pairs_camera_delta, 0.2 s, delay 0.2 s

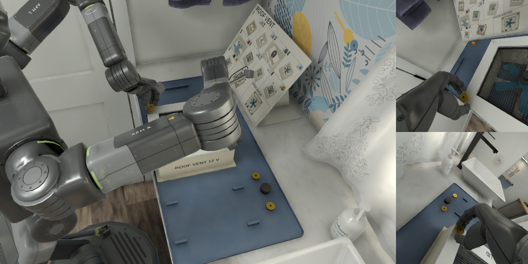R 98 27 942, 1 68 74, 34 69 -64, 17, tips 15 29 125, 24 60 126, 7 62 126, -10 43 56, -22 42 51. L -161 -87 1040, -2 68 73, -32 69 -65, 30, tips 15 -24 125, 24 -69 125, 7 -69 125, -10 -40 66, -22 -39 59. Base. Camera 822, 2 -68 -74

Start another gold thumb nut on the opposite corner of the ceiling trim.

R: position x=-1 y=-1 z=+0 rotation rx=+0.0 ry=+15.9 rz=+17.3 grip=-15 thumb thumb_x=+2 thumb_y=+11 thumb_z=-3 index index_x=-1 index_y=-6 index_z=-2 middle middle_x=-1 middle_y=-7 middle_z=-3 ring ring_x=+0 ring_y=+0 ring_z=+0 little little_x=+0 little_y=+0 little_z=+0 | L: position x=+0 y=+0 z=+0 rotation rx=+0.0 ry=+0.0 rz=+0.1 grip=+1 thumb thumb_x=+0 thumb_y=+0 thumb_z=+0 index index_x=+0 index_y=+0 index_z=+0 middle middle_x=+0 middle_y=+0 middle_z=+0 ring ring_x=+0 ring_y=+0 ring_z=+0 little little_x=+0 little_y=+0 little_z=+0 | base forward=+0 left=+0 turn_left=+0.0
